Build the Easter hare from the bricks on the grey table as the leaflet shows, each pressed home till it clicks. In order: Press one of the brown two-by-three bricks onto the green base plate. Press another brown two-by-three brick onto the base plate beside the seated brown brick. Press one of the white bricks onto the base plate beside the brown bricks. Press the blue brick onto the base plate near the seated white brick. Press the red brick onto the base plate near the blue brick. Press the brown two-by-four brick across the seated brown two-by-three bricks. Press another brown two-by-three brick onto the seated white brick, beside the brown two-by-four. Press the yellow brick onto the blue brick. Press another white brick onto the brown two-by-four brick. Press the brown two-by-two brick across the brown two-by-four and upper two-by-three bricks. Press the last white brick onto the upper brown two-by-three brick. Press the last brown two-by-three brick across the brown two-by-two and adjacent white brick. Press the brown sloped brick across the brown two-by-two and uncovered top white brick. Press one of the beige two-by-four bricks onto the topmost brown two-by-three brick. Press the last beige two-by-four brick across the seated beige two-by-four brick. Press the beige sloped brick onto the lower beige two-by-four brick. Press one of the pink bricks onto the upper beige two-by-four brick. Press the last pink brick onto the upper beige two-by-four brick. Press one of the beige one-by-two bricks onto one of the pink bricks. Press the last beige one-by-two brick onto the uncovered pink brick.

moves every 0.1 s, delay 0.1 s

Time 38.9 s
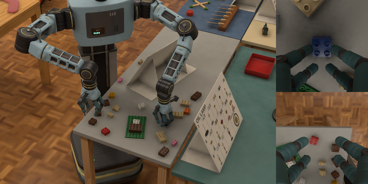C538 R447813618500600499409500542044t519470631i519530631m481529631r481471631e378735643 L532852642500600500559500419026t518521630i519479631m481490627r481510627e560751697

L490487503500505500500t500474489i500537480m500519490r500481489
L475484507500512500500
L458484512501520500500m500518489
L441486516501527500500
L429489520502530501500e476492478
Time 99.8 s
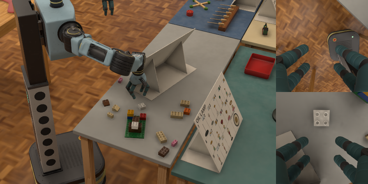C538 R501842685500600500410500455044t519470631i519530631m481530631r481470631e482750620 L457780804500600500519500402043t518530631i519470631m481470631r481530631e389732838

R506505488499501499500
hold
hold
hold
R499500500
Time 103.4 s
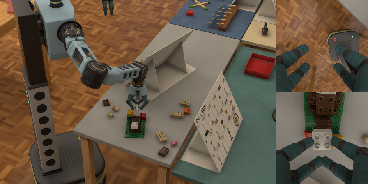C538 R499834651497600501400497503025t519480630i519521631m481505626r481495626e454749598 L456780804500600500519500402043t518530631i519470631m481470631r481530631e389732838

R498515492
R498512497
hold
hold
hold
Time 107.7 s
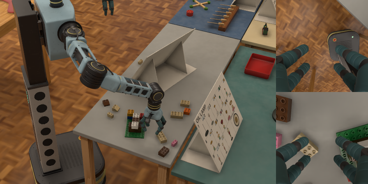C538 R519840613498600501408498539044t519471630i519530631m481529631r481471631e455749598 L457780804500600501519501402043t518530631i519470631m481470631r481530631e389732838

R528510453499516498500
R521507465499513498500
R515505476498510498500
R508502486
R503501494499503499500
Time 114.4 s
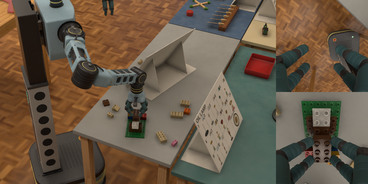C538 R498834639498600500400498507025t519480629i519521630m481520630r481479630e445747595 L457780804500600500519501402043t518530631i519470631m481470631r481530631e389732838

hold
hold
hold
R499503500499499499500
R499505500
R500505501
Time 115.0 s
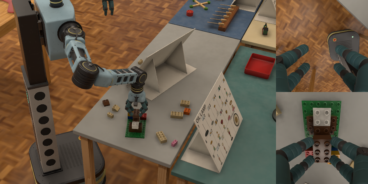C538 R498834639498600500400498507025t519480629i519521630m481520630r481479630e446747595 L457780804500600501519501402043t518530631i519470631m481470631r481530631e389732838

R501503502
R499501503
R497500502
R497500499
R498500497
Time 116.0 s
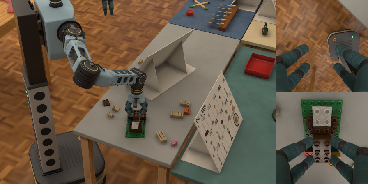C538 R498836640499600499400499507025t519480629i519521630m481520630r481479630e447747596 L456780804500600500519500402043t518530631i519470631m481470631r481530631e389732838

R500512500
R500506500
R500501500
R499500500
hold
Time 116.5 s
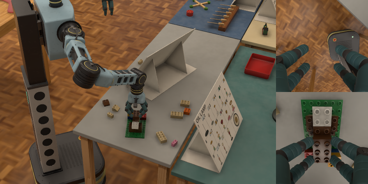C538 R498836640499600499400499507025t519480629i519521630m481520630r481479630e447747596 L456780804500600500519500402043t518530631i519470631m481470631r481530631e389732838

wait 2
R499500501t500516494i500473488m500473488r500527488
R500499501t500506498i500490497m500491497r500510497
R500498501t500499500i500501500m500501500r500499500 L499500500
R500496500
R499489500t500498500i500502500m500502500r500497500
R498482501t500496500i500504500m500504500r500496500
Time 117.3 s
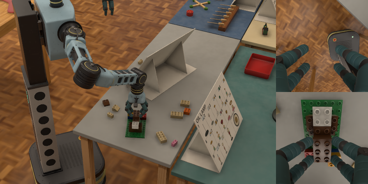C538 R499836640499600500400499507029t519478630i519523631m481523630r481477630e447747595 L457780804500600501519501402043t518530631i519470631m481470631r481530631e389732838

R497479504499497500500t500493501i500507500m500507500r500493500
R496482509498493499500i500505500
R494489516497483499500m500504501r500496501
R492494524496472499500
R490500532494458500500i500501500
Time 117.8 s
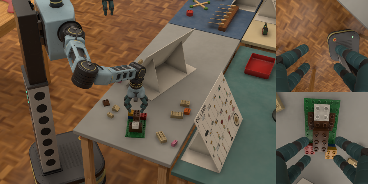C538 R498829642500600498400500499042t519471631i519529631m481529630r481471630e445746595 L457780804500600501519501402043t518530631i519470631m481470631r481530631e389732838

R488503537492448501500
R488505538490441502500
R487506536489437503500
R485507533489436505500e539508521
R482508531488435507500
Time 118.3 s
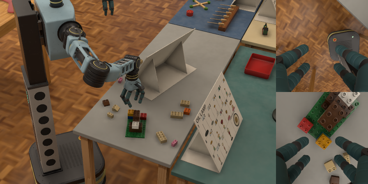C538 R494830656503599487425494434043t519471631i519530631m481530631r481470631e458749600 L457780804500600501519501402043t518530631i519470631m481470631r481530631e389732838

R479508530487436508500
R476509528487436510500
R474509526486437512500
R472510523486437513500
R470510521485437515500e533510540
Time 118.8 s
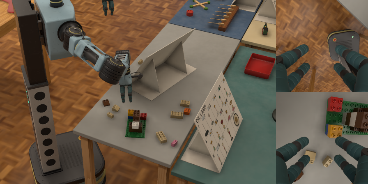C538 R486834668509596475510474404043t519471631i519530631m481530631r481470631e473753611 L457780804500600501519501402043t518530631i519470631m481470631r481530631e389732838

R468511519484438516500
R465511517483439518500
R462512516483440520500
R463512514482441522500
R465511512482443522500
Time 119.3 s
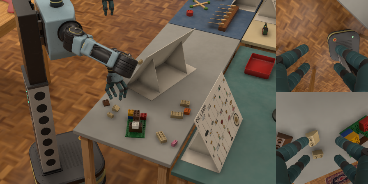C538 R472838676515592463585469457043t519471631i519530631m481530631r481470631e486758630 L457780804500600501519501402043t518530631i519470631m481470631r481530631e389732838

R470509509484449521500
R474507508486457519500
R481505505489469515500
R486504503493480510500
R492503502496489506500
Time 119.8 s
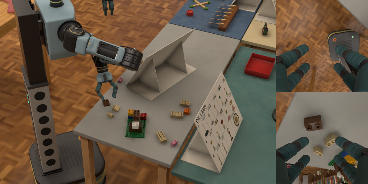C538 R460842680519587454596494528043t519471631i519530631m481530631r481470631e492763649 L457780804500600500519501402043t518530631i519470631m481470631r481530631e389732838

hold
hold
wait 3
R500499499
R500499498
hold
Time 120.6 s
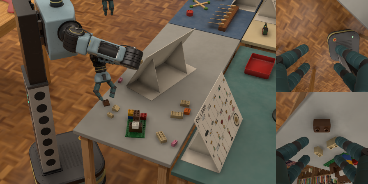C538 R459843681519586453593500538043t519471631i519530631m481530631r481470631e492764652 L457780804500600500519500402043t518530631i519470631m481470631r481530631e389732838

hold
hold
R499508498
R499516497
R499520497
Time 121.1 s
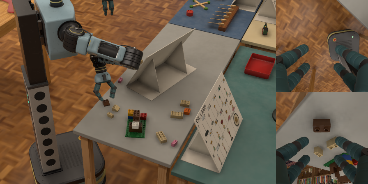C538 R459844680519586453593500537043t519471631i519530631m481530631r481470631e492764652 L457780804500600500519500402043t518530631i519470631m481470631r481530631e389732838

R500519498t500505501i500495501m500494500r500506500
R500513499t500511501i500489501m500488500r500512500
R499508500t500512500i500488500m500488500r500512500
Rt500506500i500494500m500494500r500506500
Rt500507497i500488496m500490496r500510496
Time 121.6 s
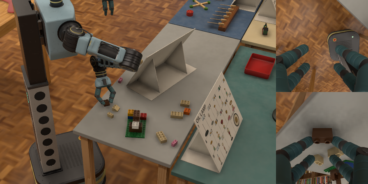C538 R459850680519586453593500537028t519479632i519523632m481520631r481480631e491767653 L457780804500600500519500402043t518530631i519470631m481470631r481530631e389732838

Rt500516493i500474489m500478490r500522490
R500499499t500524488i500462479m500468481r500532481
R501493497m500475485r500525485
R504487493500502500500t500526488i500461478m500480488r500520488
R511481484500504499500t500525489
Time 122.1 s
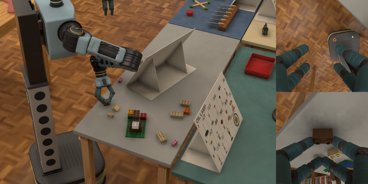C538 R459849679519586453593500537025t519481630i519522631m481505625r481495625e491767653 L457780804500600500519500402043t518530631i519470631m481470631r481530631e389732838

R518478473500507499500
R528476460500510499500
R534474450500512499500e477468424
R538474444500513499500e459476412
R540474440500513499500e445481414
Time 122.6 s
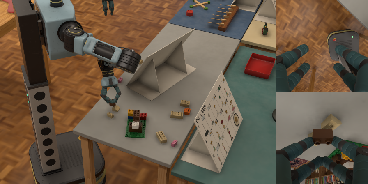C538 R469840666513587452597499526025t519481630i519522631m481505626r481495626e489756635 L457780804500600500519500402043t518530631i519470631m481470631r481530631e389732838

R541474439499514498500e439485426
R542474438499514498500e436488440
R541475439499514498500
R540477441499513498500
R536482447499512498500
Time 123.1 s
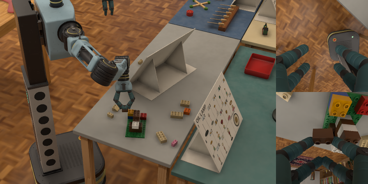C538 R486829642505587451600498506025t519481630i519522631m481505626r481495626e464750604 L457780804500600500519500402043t518530631i519470631m481470631r481530631e389732838

R530488455498511499500
R522499467499508499500
R515509478
R507515489
R503516495
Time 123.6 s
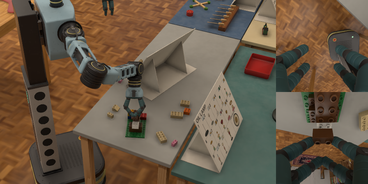C538 R496828626499587450600497494025t519481630i519522631m481505626r481495626e454749598 L457780804500600500519500402043t518530631i519470631m481470631r481530631e389732838

R500511499
hold
hold
R499500500
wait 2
R500502503
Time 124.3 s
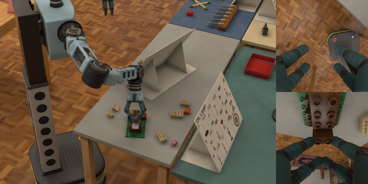C538 R497831625500587450600497494025t519481630i519522631m481505626r481495626e455749599 L457780804500600500519501402043t518530631i519470631m481470631r481530631e389732838

R501504505501501501500
R500506505
R500505502
R500503502
R501501502
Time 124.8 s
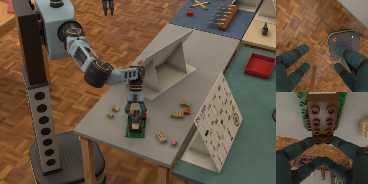C538 R497833627498587451600498493025t519481630i519522631m481505626r481495626e458749600 L457780804500600500519500402043t518530631i519470631m481470631r481530631e389732838

R499500503
R497500502
R497500499
R498501497
R499504498
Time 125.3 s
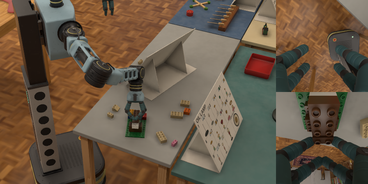C538 R497833627498587451600498493025t519481630i519522631m481505626r481495626e458749600 L457780804500600500519500402043t518530631i519470631m481470631r481530631e389732838

R500507499
R500510500
R500512500
R500511499t500524490i500460477
R500509499t500525489i500461479
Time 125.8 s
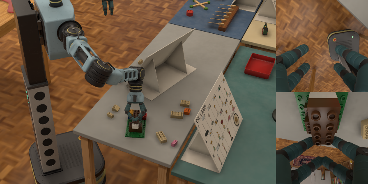C538 R497835627499587451600497493025t518481630i519522631m481505626r481495626e459749601 L456780804500600500519500402043t518530631i519470631m481470631r481530631e389732838

R500505499
R500501499
R500500499
hold
hold
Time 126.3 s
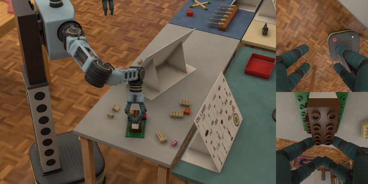C538 R497835627498587451600498493025t518481630i519522631m481505626r481495626e459749600 L457780804500600500519500402043t518530631i519470631m481470631r481530631e389732838

hold
R500500499t500513495i500478492m500489494r500511494
R500499499t500499500i500499500m500501500r500501500
R500498499t500498500i500502500m500502500r500498500
R499496500i500501500m500501500r500499500
R499489500t500499500i500502500m500501500r500498500
R499481500t500496500i500504500m500505501r500494501
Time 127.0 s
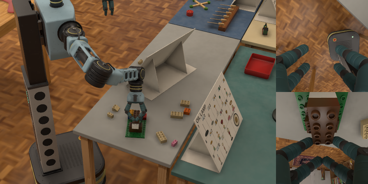C538 R497834627498587451600498493030t518478630i519525632m481508626r481493626e458749600 L457780804500600500519500402043t518530631i519470631m481470631r481530631e389732838

R501477499499504499500t500490500i500509499m500516503r500483503
R504477499498511499500t501493501i500505500m500518504r500482504
R510482497496525498500m500516503r500485503
R515487495494538496500i500499500m500510502r500491502
R522494492492551493500r500494501
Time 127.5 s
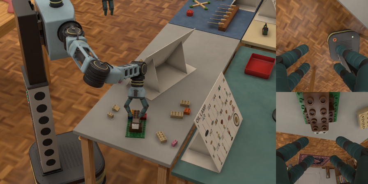C538 R498826627494586450598496482045t519470631i519531631m481524630r481476630e457748600 L456780804500600500519500402043t518530631i519470631m481470631r481530631e389732838

R527500490492559491500e533498520
R532505488492564488500m500502500e531498522
R536510486493565485500e529498522
R540515485494565483500e525503522
R543519483495564481500
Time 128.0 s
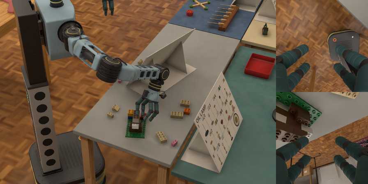C538 R509826623465584458553481417044t519470631i519530631m481530631r481470631e470748608 L457780804500600501519501402043t518530631i519470631m481470631r481530631e389732838

R541521484496563478500
R536522485496562476500
R529523487497562473500
R522522488497561472500
R515521491499557471500
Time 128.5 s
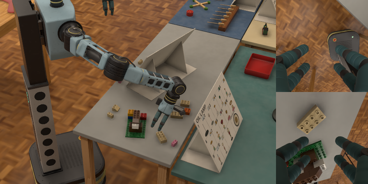C538 R526835617466593487461473412044t519470631i519530631m481530631r481470631e476751614 L457780804500600501519501402043t518530631i519470631m481470631r481530631e389732838

R510520493499552472500
R505517496500540477500
R502512499501528483500
R499507500501515490500
hold
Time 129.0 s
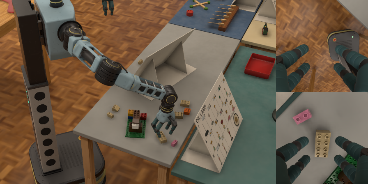C538 R531844615496600499408496460044t519470631i519530631m481530631r481470631e467751606 L457780804500600501519501402043t518530631i519470631m481470631r481530631e389732838

hold
R499500500500500499500
R499499500
hold
R497503500
R495512499
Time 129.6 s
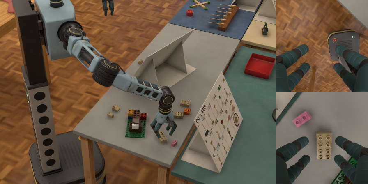C538 R531845615500600500406500465044t519470631i519530631m481530631r481470631e466751605 L457780804500600501519501402043t518530631i519470631m481470631r481530631e389732838

R495518499
R496519499
R498515500t500512500i500488500m500488500r500512500
R498510500
Rt500513500i500487500m500488500r500512500
